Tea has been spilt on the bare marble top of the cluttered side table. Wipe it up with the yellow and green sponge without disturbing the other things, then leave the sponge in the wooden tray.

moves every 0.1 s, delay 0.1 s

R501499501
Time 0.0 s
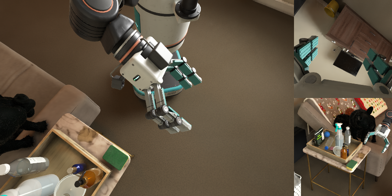C571 R522578279571550451537532587120e498460375

R501501501
R501508501e500510498
R500516501e500518499
R500522501e499523496
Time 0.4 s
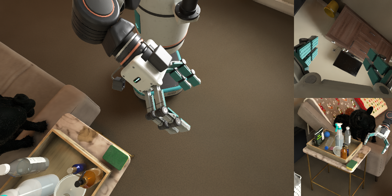C571 R522581279571550451537532587120e498462374

R501523501e499523495
R501520501e500521497
R501516502e500519500
R501514502e501519503
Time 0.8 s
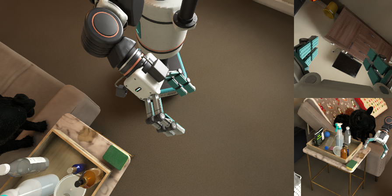C571 R522591279572550451537532587120e497471373

R501510501e502516505
hold
R500499501
hold
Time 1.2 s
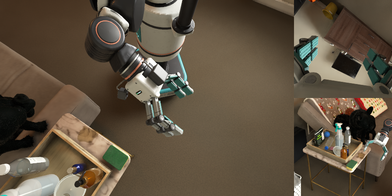C571 R522595279572550451537532587120e498477375

hold
hold
R491507497499496507500
R479516492498492515500
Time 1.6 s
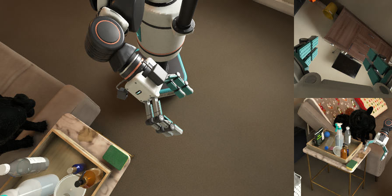C571 R521595279571551451536533587120e498477375

R469524487497489522500
R463529484496486528500
R462531483496485530500
R463532483497485530500
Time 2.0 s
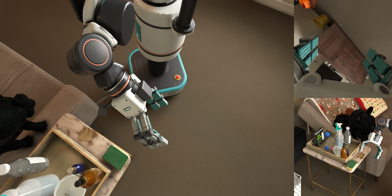C571 R507607272558571461505545589120e496480371

R464532484497485531500
R466531484496485531500
R468531485496485531500
R469531485496485532500
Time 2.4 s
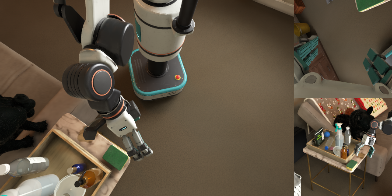C571 R491622265530589467464543583120e495485363

R471531485496485532500
R472530485495485531500
R474530485495485531500
R477529487496486530500
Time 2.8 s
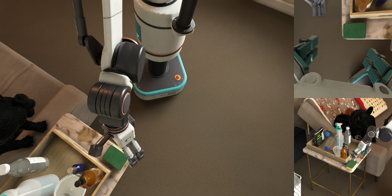C571 R477636258495593464430523567120e497492353

R484522490497489524500
R490514493498492517500
R496506497498496509500
hold
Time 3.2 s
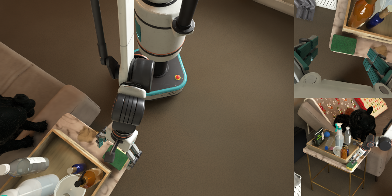C571 R471646253473587458416501555120e499502343

hold
hold
R500499501
hold
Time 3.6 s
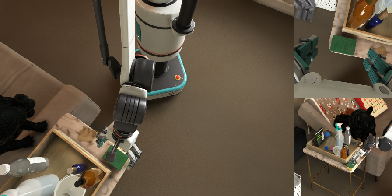C571 R471646253472586457416500555120e499502342

R500498501
hold
hold
R501498502
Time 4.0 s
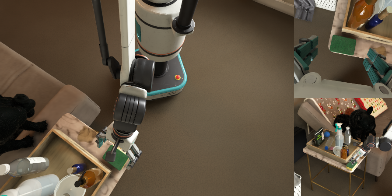C571 R471646253472586457416500555120e499502342

hold
hold
R494515495501500500500
R489530489502500499500
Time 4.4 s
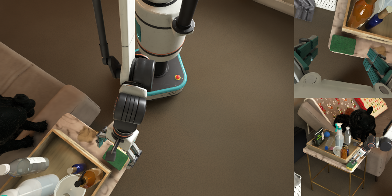C571 R470646254472586457416500555120e499502342

R488535488
R491532492501500499500
R495526495
R498519497
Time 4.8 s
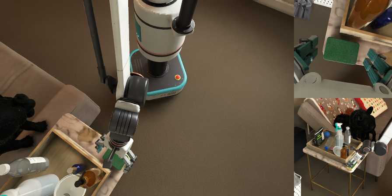C571 R465662249474587459416500555120e495515334

R500509499
hold
hold
R500498501500500500461
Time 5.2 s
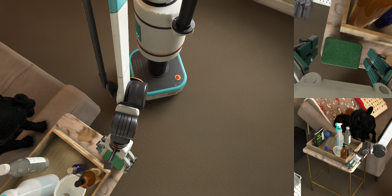C571 R465666248474587459416500555120e494520331

hold
hold
hold
hold
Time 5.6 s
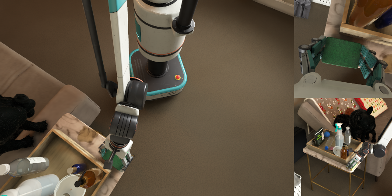C571 R465666248474587459416500555084e494520331

hold
hold
hold
R491500508
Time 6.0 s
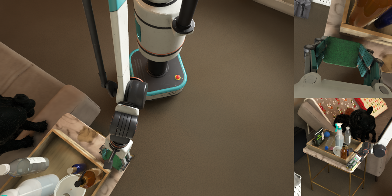C571 R465666248474587459416500555083e494520331

R481501515
R476500518
R476500517500501501500
R476500517
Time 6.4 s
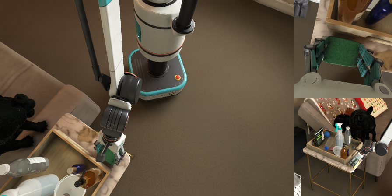C571 R457666254474587459416501555083e490519333

R477501517
R477500517
R477500516
R478500515
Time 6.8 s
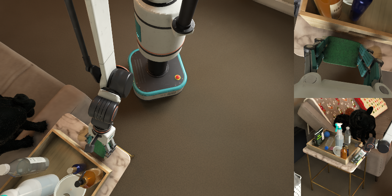C571 R448666260473587459417500555083e483518335

R479500515
R479500515
R479500515
R479500515
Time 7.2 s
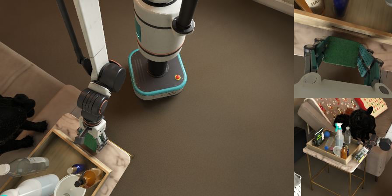C571 R439666267473587459417500555083e477518338

R479500515
R479500515
R479500515
R478500514
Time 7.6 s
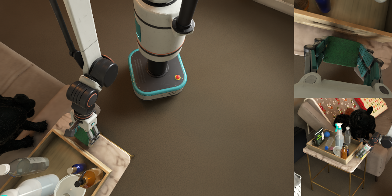C571 R430666273473587459417500555083e471517341

R479500512
R485500505
R491500497
R497500492
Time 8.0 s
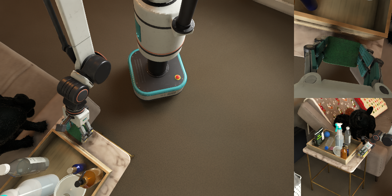C571 R422666276473587459417500555083e466518344

R502500490
R509500490
R513498490
R513490494
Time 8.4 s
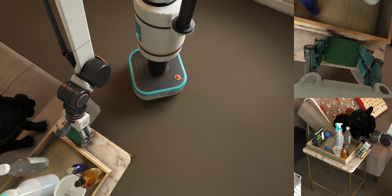C571 R424666272473587460417500555083e467518343

R510480499
R504469504
R498462506
R495460506
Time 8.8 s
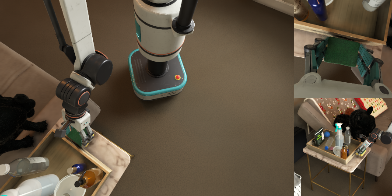C571 R427656271473587460417500555082e471511345

R494463505
R496476503
hold
hold
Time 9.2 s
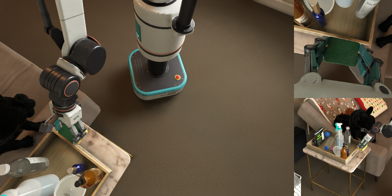C571 R425644273473587460417500555082e474500353

hold
hold
hold
R501498501
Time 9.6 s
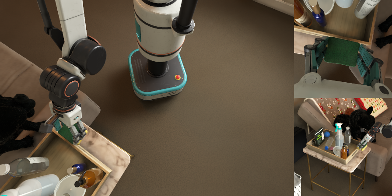C571 R425644273473587459417500555082e474500353

R501497501
hold
R501498501
hold
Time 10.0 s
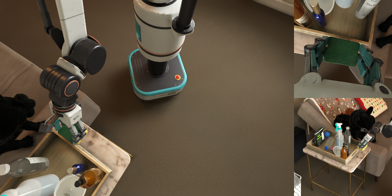C571 R425644273473587459417500555082e474500353

hold
R491498488
R480498475
R476499470
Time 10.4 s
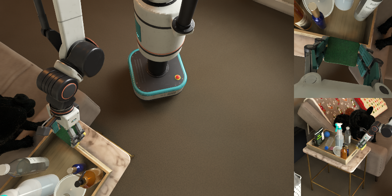C571 R422644269473587459417500555082e474501353

R477499471499500500500
R479502473498501501500
R481508476
R487517483
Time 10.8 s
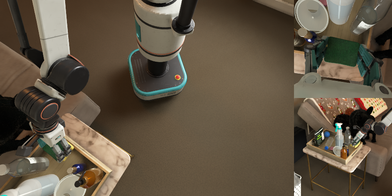C571 R412646256472587459417500556082e470508349

R494525492500500500500
R498529497
R500529500
R500523501501500500500
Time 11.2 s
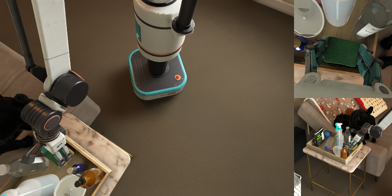C571 R409658253472587459417500556082e466518343

R501516501
R501507501
hold
hold
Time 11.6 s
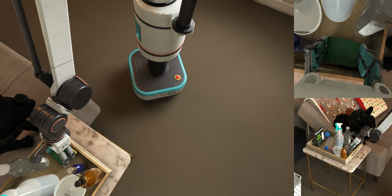C571 R409664253472587460417500556083e464524340

R500499500500500500523
hold
R501499501
R501498501
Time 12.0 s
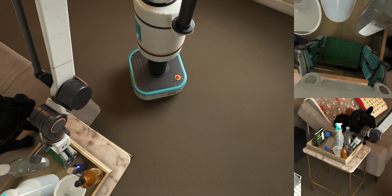C571 R409664253472587460417500556105e464525340

R501495501
R502484503
R504471506499500500500
R507462509
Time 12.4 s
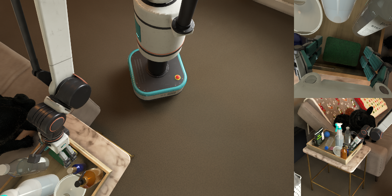C571 R409660253472587460417500556106e465522341

R510459514498500501514
R517465523496500502500
R525474533495500503500
R530481538495500504500
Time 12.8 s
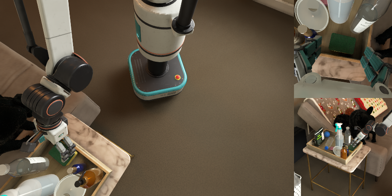C571 R415645261471585456417501556114e470507349

R530484539495500504500
R530486539495500503500
R528487537496500503500
R518491523
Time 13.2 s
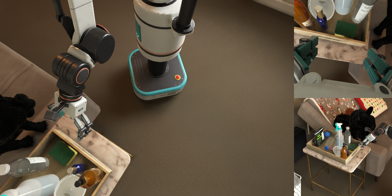C571 R429638278466580450417500556120e476497356

hold
hold
R500499500500500500500
hold
